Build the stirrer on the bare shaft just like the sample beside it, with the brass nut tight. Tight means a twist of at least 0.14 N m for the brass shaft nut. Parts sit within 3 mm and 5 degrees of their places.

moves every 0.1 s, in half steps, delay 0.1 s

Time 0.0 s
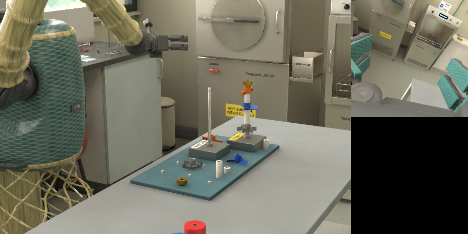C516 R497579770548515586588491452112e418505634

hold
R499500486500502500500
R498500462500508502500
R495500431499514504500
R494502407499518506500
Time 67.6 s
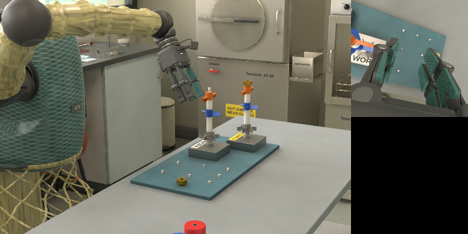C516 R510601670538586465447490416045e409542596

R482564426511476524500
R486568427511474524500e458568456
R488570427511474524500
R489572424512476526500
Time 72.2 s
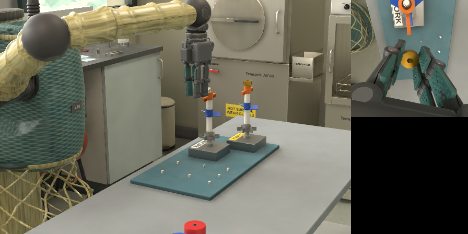C516 R516598676500600499561499421025e422550599

R532472561502492500500e548486541
R523486540502496500500e532498526
R512496518
hold
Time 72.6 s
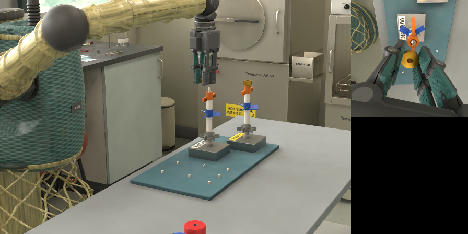C516 R522593687499600500565500424025e432546608

hold
hold
R510504506
R519508512
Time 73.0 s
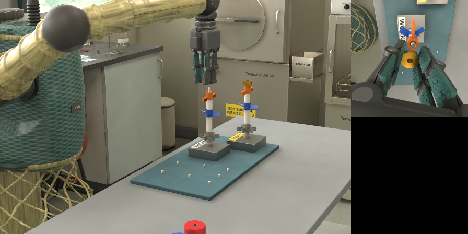C516 R522593688500600500565500424025e433546608

R517512513
R508514507
R500510500500500498500
hold
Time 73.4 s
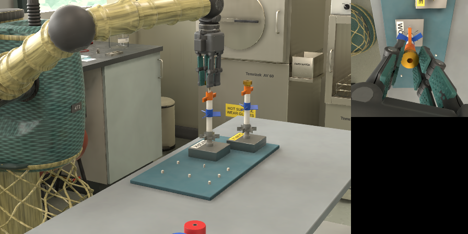C516 R525595690500600500565500424025e436546610

hold
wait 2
R500502502
R500506502
R500510500
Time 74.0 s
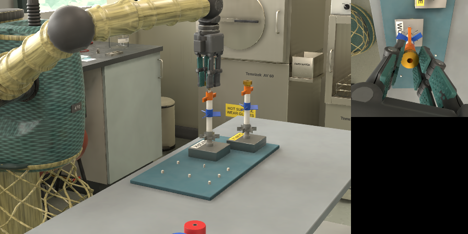C516 R525596689500600500565500424025e435546610

R498512500
R498512500
R500498500500500500500
R498496500
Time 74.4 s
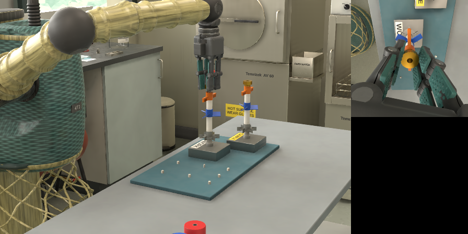C516 R525598689501600500565499424025e436547609

hold
hold
hold
hold
R498496500500508502500
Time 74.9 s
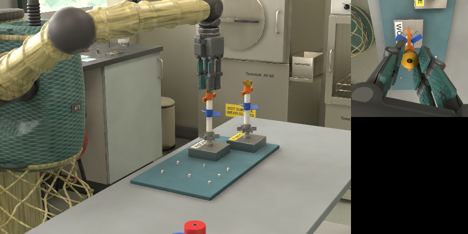C516 R525598690501600500565499424024e436547609

R498496500500544502500
R498496500500584500500
R498496500502604500500
R498496498502608500500e484464512
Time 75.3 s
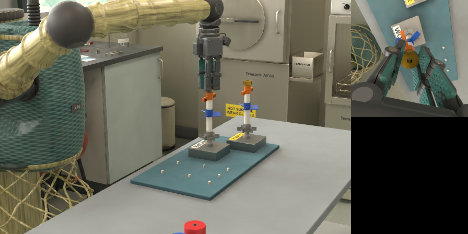C516 R525598690500600500529500404024e435544611

R498496498500608500500
R498496498500608500500
R498496498502608498500e483460516
R498494498502608498500
